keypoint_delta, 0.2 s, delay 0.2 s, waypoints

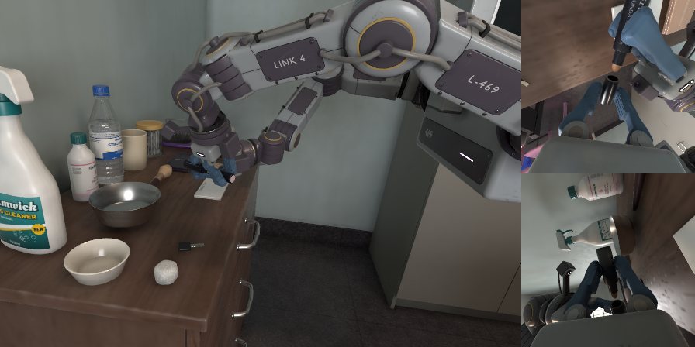R -107 238 600, -84 13 -53, 8 99 12, 17. L -48 230 554, 24 90 36, 49 -43 76, 18. Camera 322, 3 38 93, 100 -9 0

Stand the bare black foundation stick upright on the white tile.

R500499500501519503499484498 L500499496491508487508493513
